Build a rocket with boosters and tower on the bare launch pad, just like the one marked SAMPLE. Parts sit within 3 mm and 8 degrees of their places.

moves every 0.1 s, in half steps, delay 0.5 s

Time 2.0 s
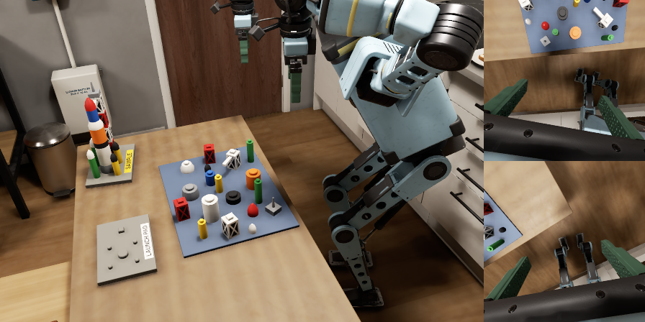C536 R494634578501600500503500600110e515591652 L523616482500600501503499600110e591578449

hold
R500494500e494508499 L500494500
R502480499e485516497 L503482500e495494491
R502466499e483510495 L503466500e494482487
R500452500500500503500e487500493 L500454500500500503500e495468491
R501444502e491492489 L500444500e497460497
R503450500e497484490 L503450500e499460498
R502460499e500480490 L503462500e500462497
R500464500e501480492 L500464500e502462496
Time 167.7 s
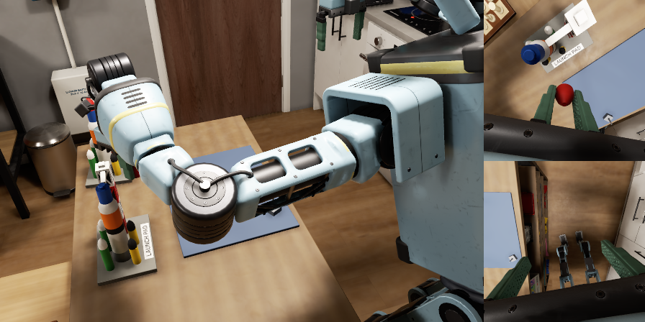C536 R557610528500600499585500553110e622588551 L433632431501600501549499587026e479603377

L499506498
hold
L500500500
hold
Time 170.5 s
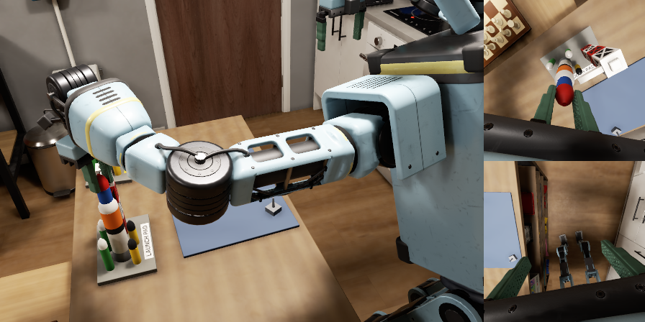C536 R557610528500600499585500553110e622588551 L421637426500600500548500588026e478601378

hold
L500498500
hold
hold
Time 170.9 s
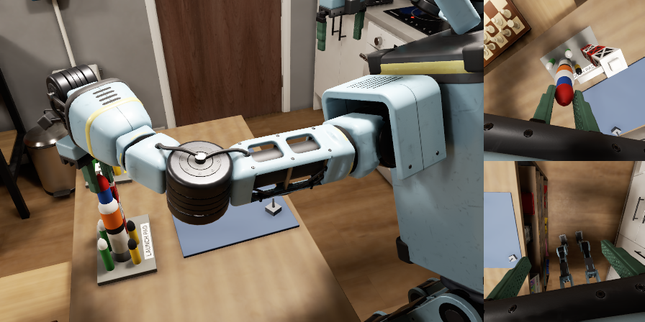C536 R557610528500600499585500553110e622588551 L421638426500600500548500588038e478601378

L500498500
L500482500
L503462500
L516446507500502500500
L535446515
L561476525500506500500
L581516533500508497500
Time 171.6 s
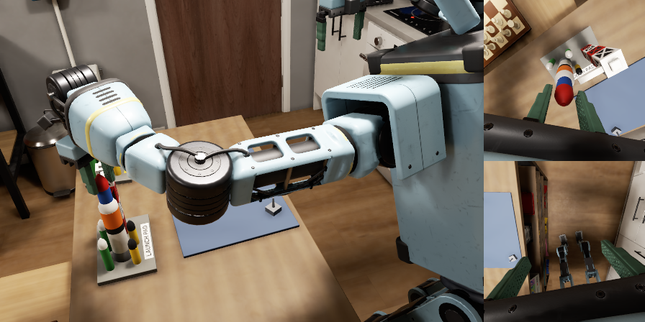C536 R556610528500600500585500553110e622588551 L421637426500600500548500588037e478600378

L586540533500508497500
L583548533502508499508
L583550533502508499500
L585552534499508498500
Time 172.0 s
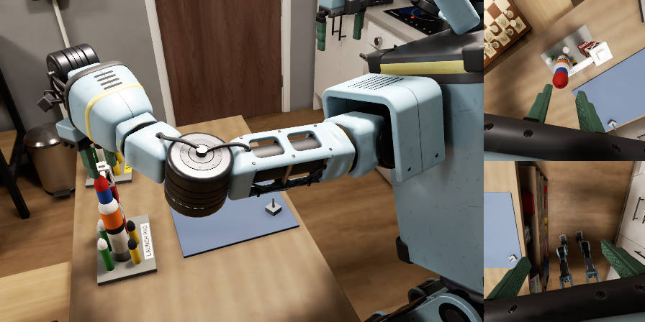C536 R557610528500600500585500553110e622588551 L426626429499600500549500587037e478600378

L583554533499508498500
L583554533500508497500e508530491
L582552531503508497500e508520491
L584552530502510499500e505508493
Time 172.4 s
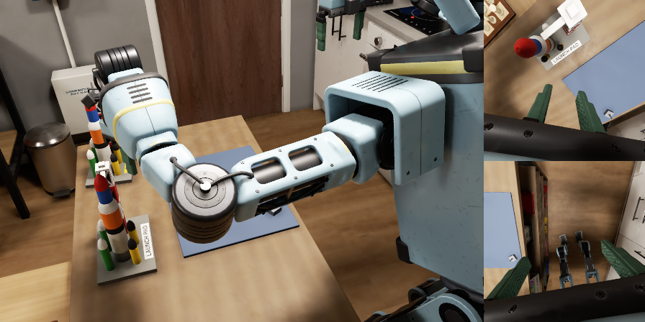C536 R556610528500600499585500553110e622588551 L445634436499600500555500584045e480613375

L585552532500510497500e498496501
L583552533500508497500
L582552534502508499500
L581552533502508499500
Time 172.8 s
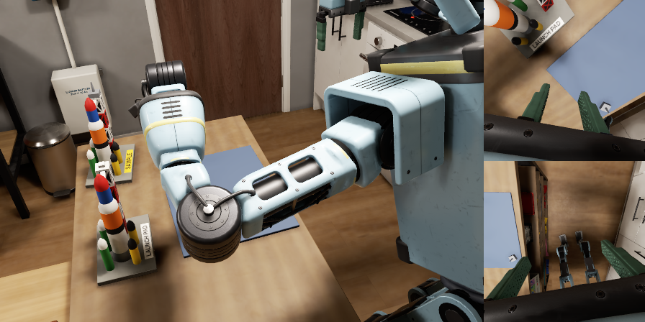C536 R557610528500600500585500553110e622588551 L463646443499600500559501580045e481619373

L582552531502508499500
L581550530502508499500
L577548528500508497500
L568542527500508497500
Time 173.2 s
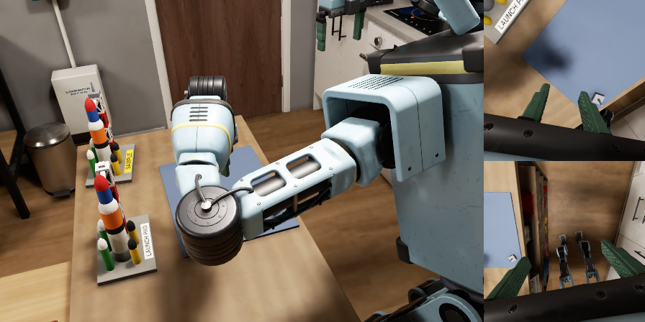C536 R557610528500600500585500553110e622588551 L481657450499600500565501576045e480614375

L553532521
L538522515503504497500
L522512508
hold
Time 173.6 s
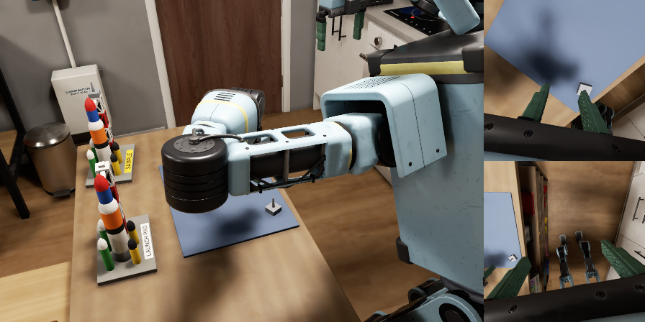C536 R557610528500600500585500553110e622588551 L498668456499600500569501572045e476588389

hold
hold
L497528500
L496554498500498500500
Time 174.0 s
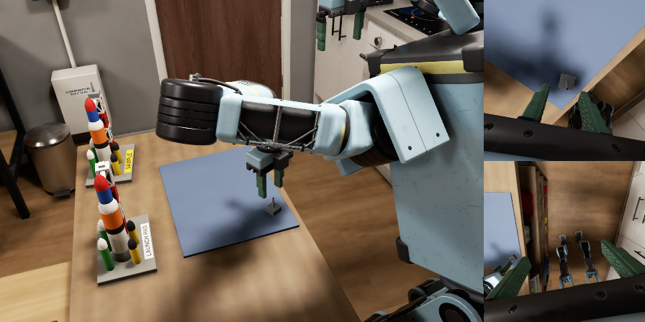C536 R557610529500600499585500553110e622588551 L509674460500600500572500570045e474582402

L497560497
L499552498500500500500
L500538500
L500524500
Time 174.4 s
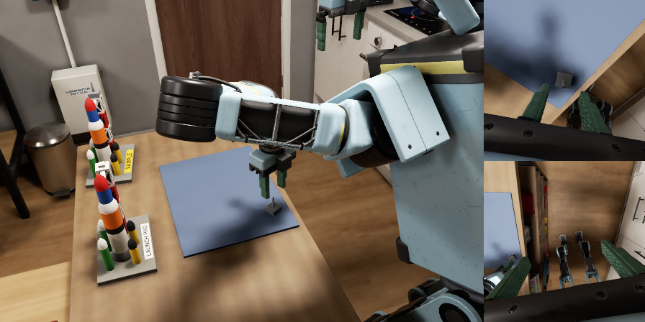C536 R557610528500600500585500553110e622588551 L509675460500600501572500570045e474583403

L500512500
hold
hold
hold
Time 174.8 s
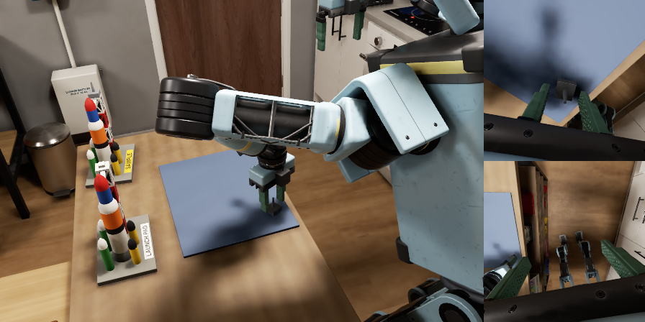C536 R556610528500600500585500553110e622588551 L509687460500600500571500570045e472587410

L500500500500500500460
L500500500500500500460
L500500500500500500460
L500500500500500500471
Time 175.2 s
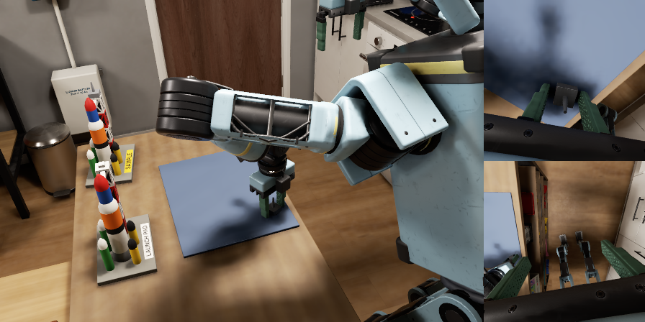C536 R557610528500600500585500553110e622588551 L509689460500600500571500570045e472588411

hold
hold
L499490498
L496470498
L477452498500502500500
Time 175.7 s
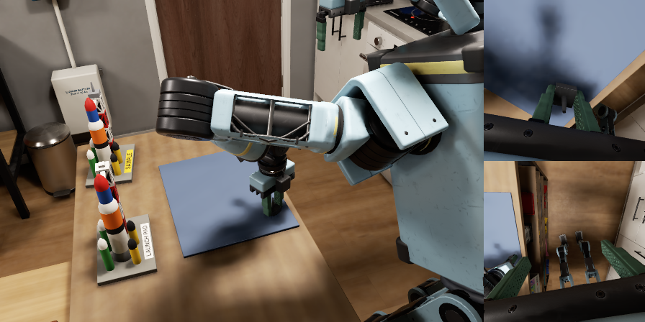C536 R557610528500600499585500553110e622588551 L509689460500600500571500570029e472588411

L451442493498508501500e512496426
L430440490498510501500e514514409
L419442486498512501500e516532412
L413444485498512501500
L413446485497512500500
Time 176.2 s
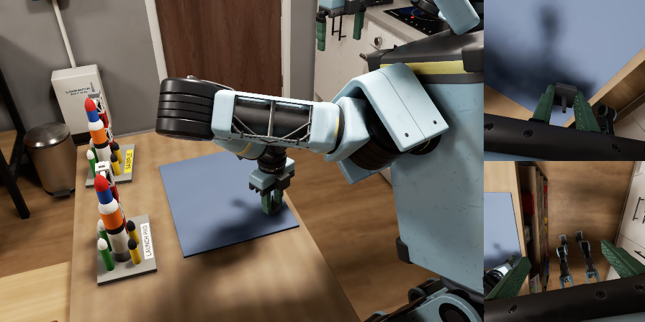C536 R557610529500600499585500553110e622588551 L508685460500600500571500570029e473586405

L412444487498514501500
L411446485498514501500
L411446485498512501500
L411446485498512501500
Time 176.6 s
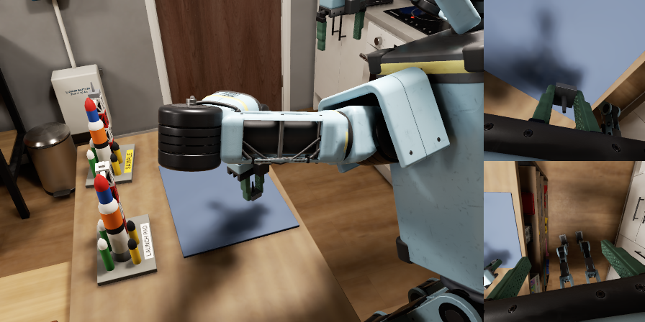C536 R556610528500600499585500553110e622589551 L492672458500600501577500564029e476593385

L411444485498512501500e500476503
L411444485497512503500e499460508
L412446484497514503500e500448516
L412446487498514501500
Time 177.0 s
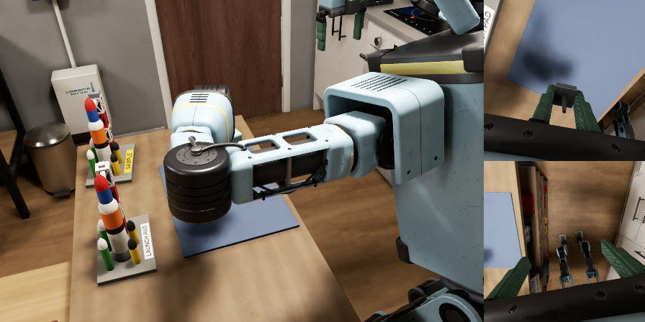C536 R557610528500600499585500553110e622588551 L473659455501600501583499555029e478602378

L412444487501512502500
L412444487500512503500
L412446487498514501500
L412448487498514501500
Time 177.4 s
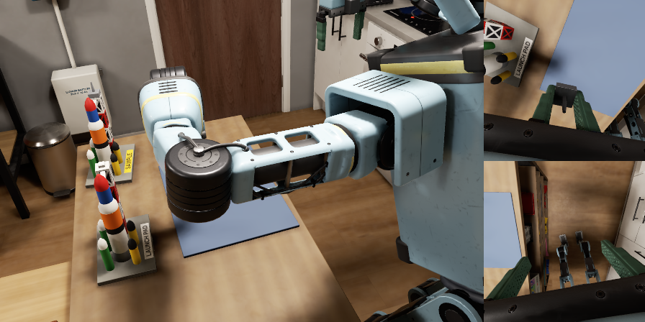C536 R557610528500600500585500553110e622588551 L454647452500600500589500547029e478595380

L415460487498512501500
L423478488498510501500
L446500490500508503500
L472518494
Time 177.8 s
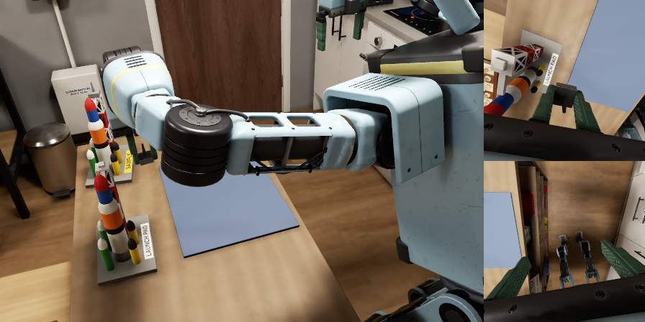C536 R557610528500600500585500553110e622588551 L434635449500600500593500537029e478582388

L490522498
hold
hold
hold
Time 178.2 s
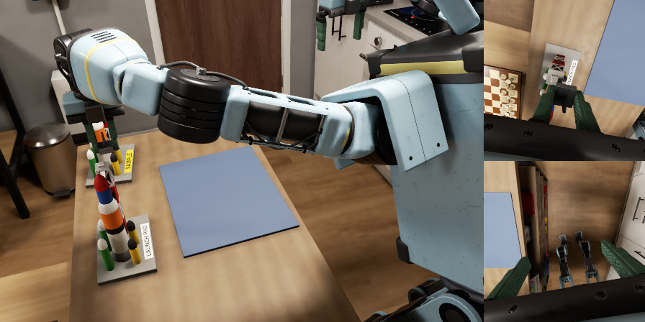C536 R557610529500600500585500553110e622588551 L417628446500600500596500529029e477578399

L504514502
L508524504
L504524502
L500518500
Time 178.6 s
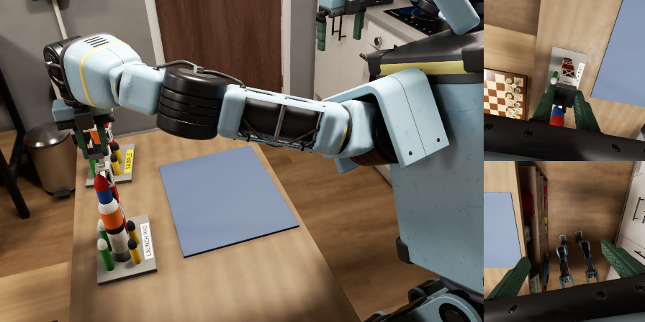C536 R557610528500600500585500553110e622588551 L414631446499600500596501528029e476579400

L500514500
L500510500
L500508500
L500508500
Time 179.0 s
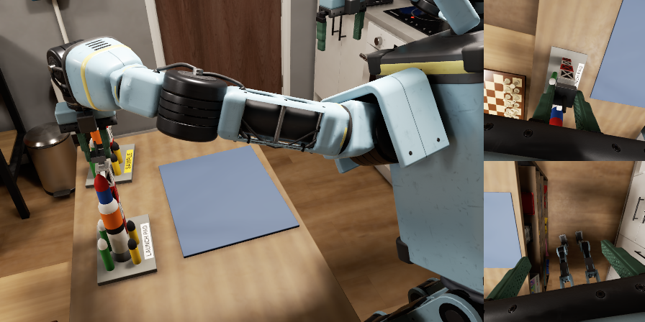C536 R557610528500600500585500553110e622588551 L415634446499600500596501528029e476580398

L500508500
L500508500
hold
hold
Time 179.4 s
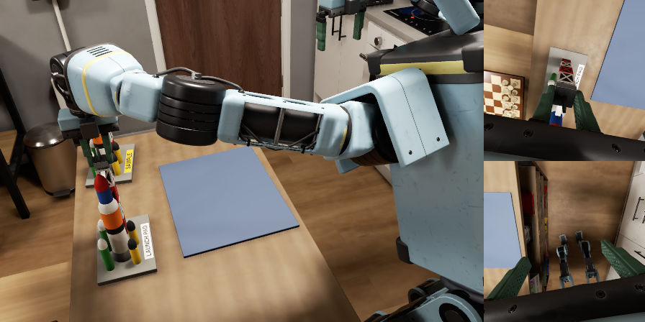C536 R557610528500600500585500553110e622588551 L415637446500600500596500528029e476581398

hold
L498502501500500500500
hold
hold
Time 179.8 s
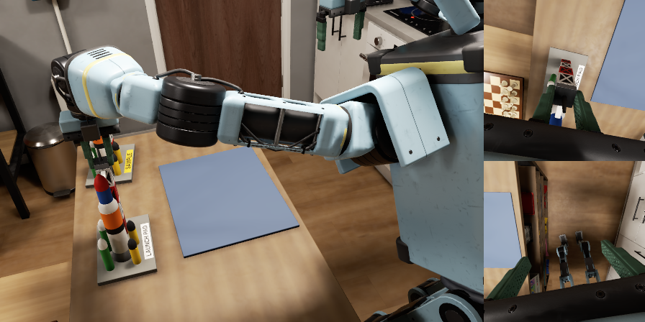C536 R557610528500600500585500553110e622588551 L416638447499600500596500528029e475581398

hold
L500500500
hold
hold
hold
hold
L500500500500500500511
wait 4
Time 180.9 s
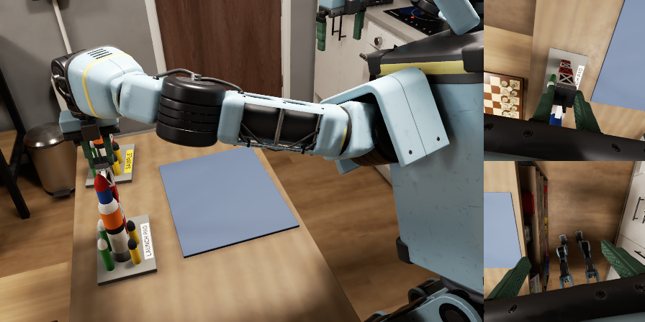C536 R557610528500600500585500553110e622588551 L415638447499600500596500528029e475581398

hold
L499482498
L502460499499500498500
L511436501
L526426507500498500540
L554442516500498500540
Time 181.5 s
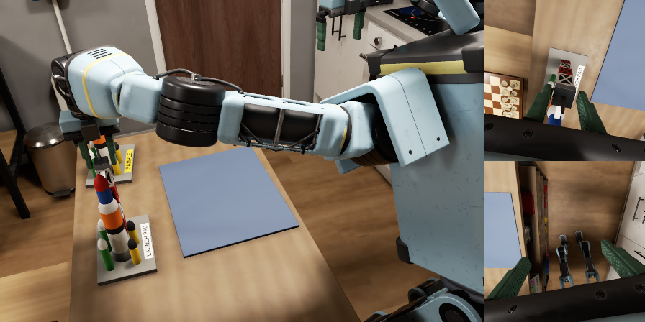C536 R557610528500600500585500553110e622588551 L415638447499600500596500528040e475581398

L580470523500500500540
L593496525500500500540
L594510527502500499536
L588516526500500497500
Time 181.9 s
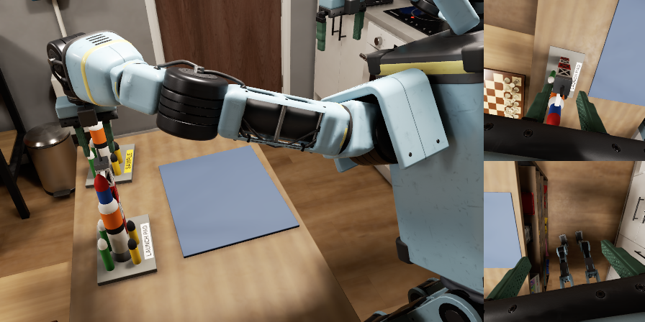C536 R556610528500600499585500553110e622588551 L418626447500600500596500529045e477577398

L579516524
L561514518
L543510512
L522506505
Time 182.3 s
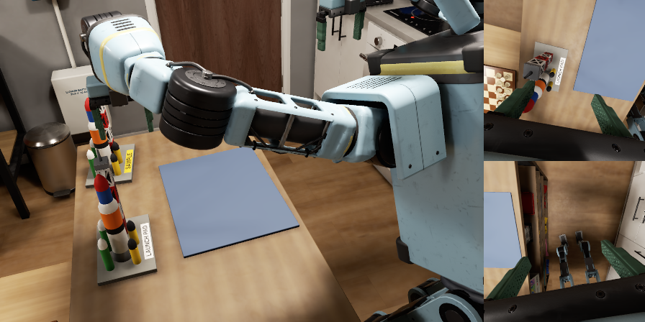C536 R557610528500600499585500553110e622588551 L437622452499600500596501529103e480577389

hold
L500502500
hold
hold
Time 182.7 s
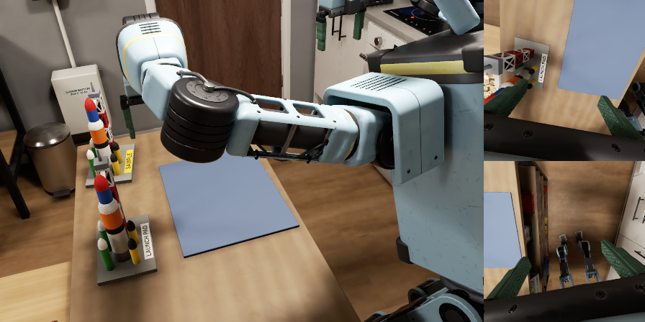C536 R557610528500600499585500553110e622588551 L451625456499600500596501529110e480579386

hold
hold
hold
hold
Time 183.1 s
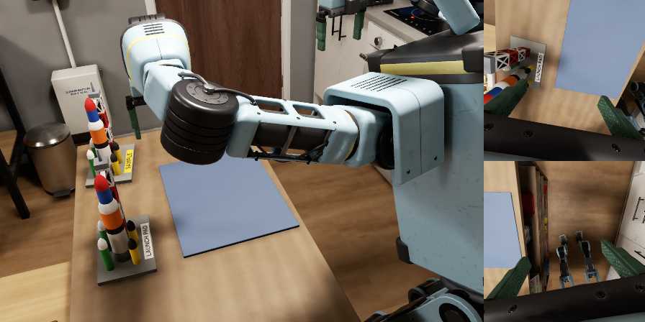C536 R556610528500600500585500553110e622588551 L452625456500600500596500529110e480579386

hold
hold
hold
hold
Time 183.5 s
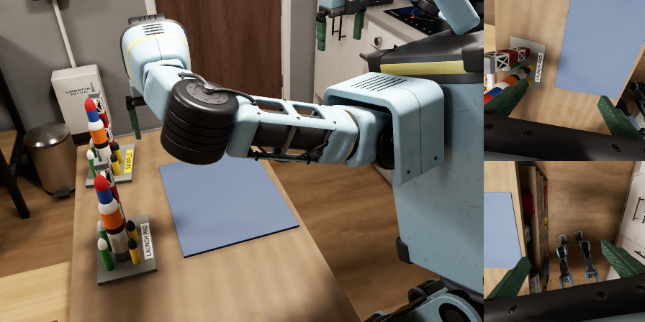C536 R557610528500600500585500553110e622588551 L452625456500600500596500529110e480579386

hold
hold
hold
hold
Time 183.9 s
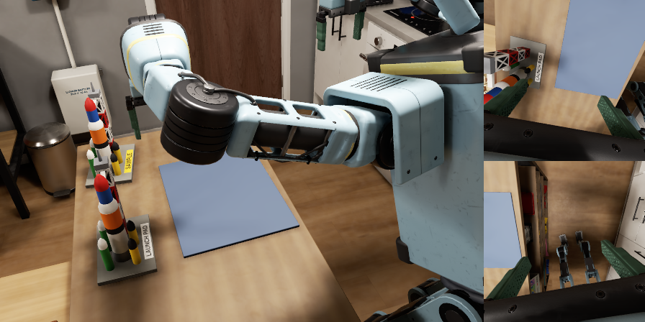C536 R557610528500600500585500553110e622588551 L452625456500600500596500529110e480579386

done
